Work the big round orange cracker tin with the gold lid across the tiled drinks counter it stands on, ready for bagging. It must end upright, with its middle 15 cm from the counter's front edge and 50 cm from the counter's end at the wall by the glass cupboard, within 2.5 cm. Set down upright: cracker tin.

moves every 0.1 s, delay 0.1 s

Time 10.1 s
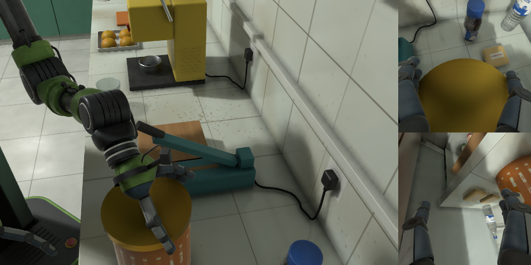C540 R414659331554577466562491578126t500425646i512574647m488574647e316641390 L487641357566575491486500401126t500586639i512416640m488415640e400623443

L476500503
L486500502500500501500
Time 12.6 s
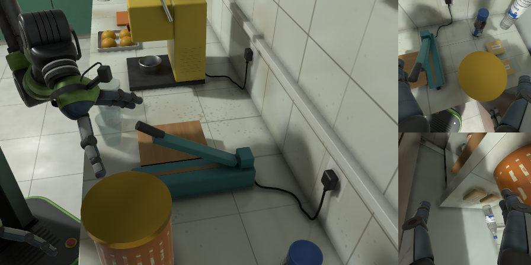C540 R414659331554577466562491578126t500425646i512574647m488574647e316641390 L462612377565576491486499401126t500603627i512398629m488398629e391630450

hold
hold
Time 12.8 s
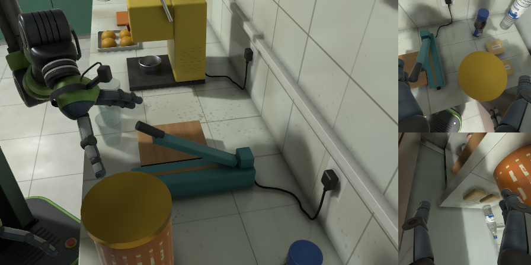C540 R414659331554577466562491578126t500425646i512574647m488574647e316641390 L462612377565576491486499401126t500603627i512398629m488398629e391630450

hold
hold
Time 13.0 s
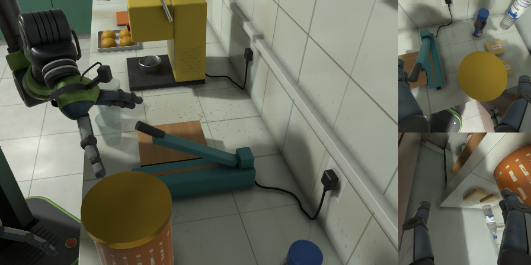C540 R414659331554577466562491578126t500425646i512574647m488574647e316641390 L462612377565576491486499401126t500603627i512398629m488398629e391630450

done
